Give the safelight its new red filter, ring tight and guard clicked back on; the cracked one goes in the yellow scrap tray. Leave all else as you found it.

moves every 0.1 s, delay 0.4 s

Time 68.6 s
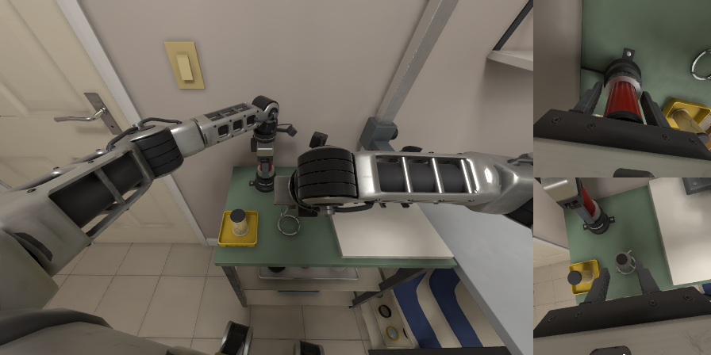C545 R518582314501585552600500499046e589541284 L500606365500600500510500400067e449548314 E511545

hold
L500500500500500500477
hold
hold
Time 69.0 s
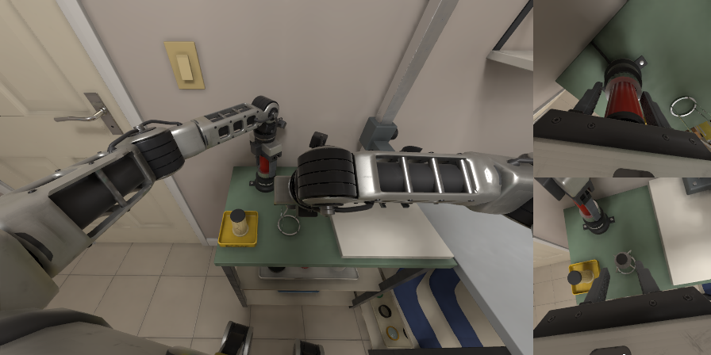C545 R518582314501585552600500499046e589541284 L500606365500600500560500420067e449548314 E511545

hold
L499500501501504500500
L499500501501523500500
L499500501501544500500
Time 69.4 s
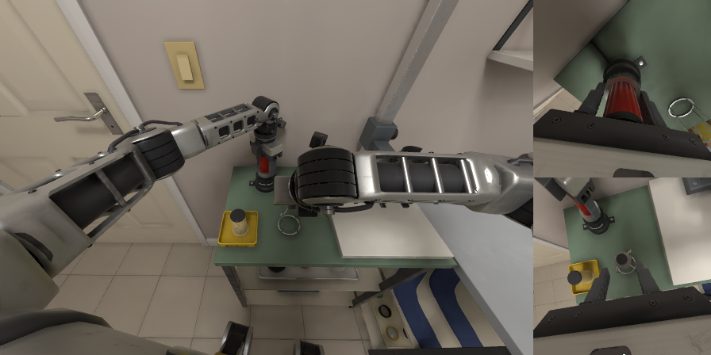C545 R518582314501585552600500499046e589541284 L500606365500600499561499421059e449549314 E511545

L499500501501554500500
L499500501501556500500
L499500501501557500500
L499500501501557500500
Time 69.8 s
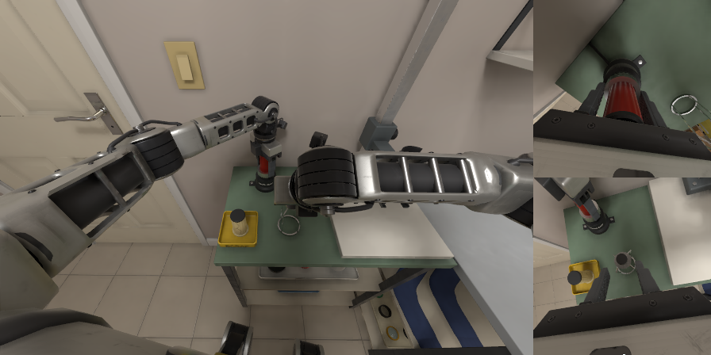C545 R518582314501585552600500499046e589541284 L500606364501600500550499413058e449548314 E511545

L499500500501556500500
L499500500501556500500
L499500500501557500500
L499500500501557500500
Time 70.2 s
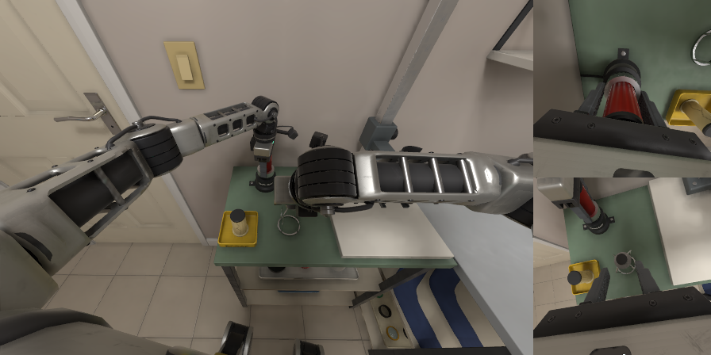C545 R518582314501585552600500499046e589541284 L500606365501600499471499404058e448547314 E511545

L499500500501557499500
L499500500500555499500
L499500500500547499500
L498500500500537499510
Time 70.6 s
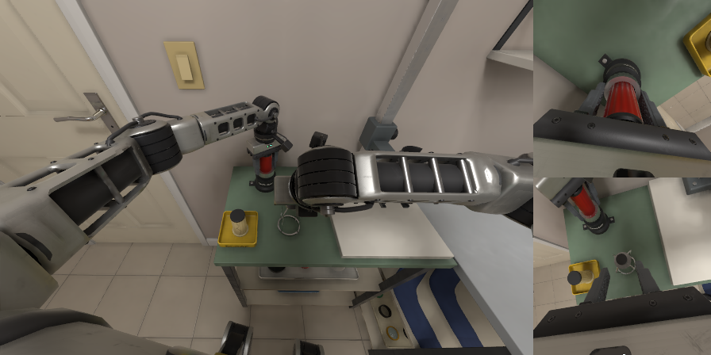C545 R518582314501585552600500499046e589541284 L500606365500600500406500466058e449545315 E511545

L498500500500521500509
hold
L501500499499501499500
L501500499499497499500
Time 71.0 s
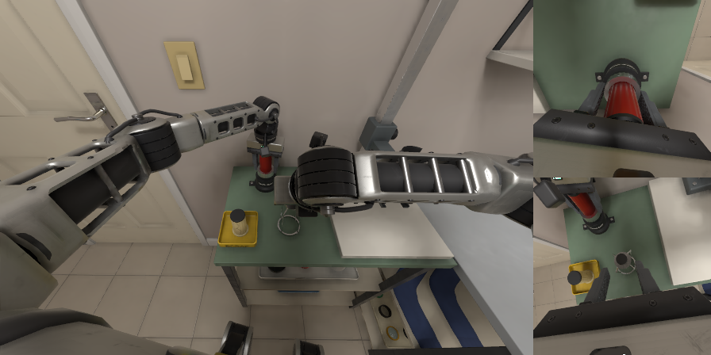C545 R518582314501585552600500499046e589541284 L500606365500600500405500532058e448544315 E511545

L500500500500477500500e500505499
L500500500500456500500
L501500500500446500500
L500500500500444500500
